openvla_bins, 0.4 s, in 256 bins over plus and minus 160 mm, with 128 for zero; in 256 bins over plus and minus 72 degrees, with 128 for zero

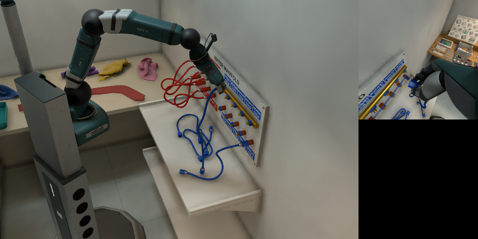R 159 -136 1476, 27 36 89, 45 77 -45, 15, tips 13 35 123, 23 66 128, 3 65 128. Base. Camera 2046, 0 -81 -59

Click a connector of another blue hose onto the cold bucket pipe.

156 185 88 132 141 141 1 128 128 128 128 128 128 128 128 128 128 128 128
